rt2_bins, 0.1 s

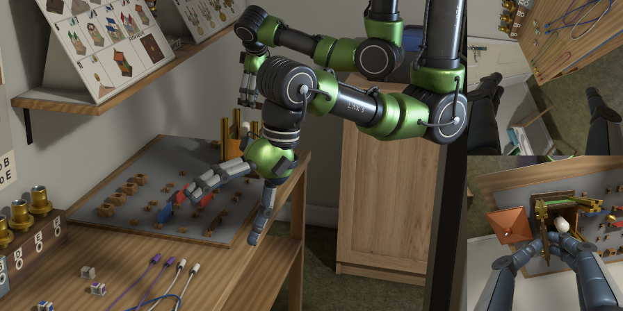R 371 -442 193, 12 2 -99, 41 91 7, 5, tips 0 -10 145, 12 11 147, -12 12 146. L 461 419 272, 65 29 -71, -65 -29 -71, 126, tips 0 75 145, 12 -74 147, -12 -74 147. Base. Camera 480 1457 790, -3 -93 -37, -100 3 0

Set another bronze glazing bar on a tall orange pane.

0 128 128 127 128 128 128 255 128 128 128 128 128 128 128 128 128 128 128 128 128 128 128 0 128 128 128 128 128 128 128 128 128 128 128 128
